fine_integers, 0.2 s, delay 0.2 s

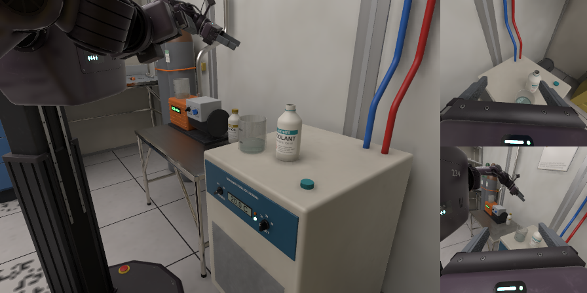R 337 -95 1194, -3 99 -10, 95 6 31, 105. L 395 438 1176, 86 5 -50, 2 -100 -8, 110. Camera 549 -613 1184, -19 91 -36, 98 20 -3
33724,-9496,119388,-10797,-15382,-13569,10500,39469,43762,117577,-26576,362,-15297,11000

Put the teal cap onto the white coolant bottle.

35590,-8203,116934,-11739,-15272,-13703,10200,40588,42856,116186,-26518,-432,-15214,11000
